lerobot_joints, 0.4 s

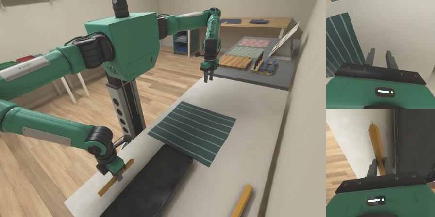R joints 89 88 -118 120 -106 65 -56, 387 -473 46, 1 0 -100, 100 3 1, 21. L joints 93 63 -108 131 81 -77 50, 422 264 140, 0 -1 -100, 33 94 0, 34. Torso joints 717. Base. Camera 785 -597 618, -53 60 -60, 79 61 -10
{"right_j1.pos": 89.2, "right_j2.pos": 88.2, "right_j3.pos": -118.5, "right_j4.pos": 120.1, "right_j5.pos": -106.3, "right_j6.pos": 64.7, "right_j7.pos": -56.0, "right_grip.pos": 19, "left_j1.pos": 93.4, "left_j2.pos": 62.6, "left_j3.pos": -108.2, "left_j4.pos": 130.9, "left_j5.pos": 81.0, "left_j6.pos": -77.1, "left_j7.pos": 50.0, "left_grip.pos": 31, "t1.pos": 716.9, "forward.pos": 0.0, "left.pos": 0.0, "turn_left.pos": 0.0}

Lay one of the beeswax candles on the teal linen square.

{"right_j1.pos": 89.6, "right_j2.pos": 80.7, "right_j3.pos": -113.6, "right_j4.pos": 128.0, "right_j5.pos": -105.9, "right_j6.pos": 71.1, "right_j7.pos": -41.2, "right_grip.pos": 14, "left_j1.pos": 93.4, "left_j2.pos": 62.5, "left_j3.pos": -108.2, "left_j4.pos": 130.8, "left_j5.pos": 81.0, "left_j6.pos": -77.1, "left_j7.pos": 49.9, "left_grip.pos": 31, "t1.pos": 717.0, "forward.pos": 0.0, "left.pos": 0.0, "turn_left.pos": 0.0}
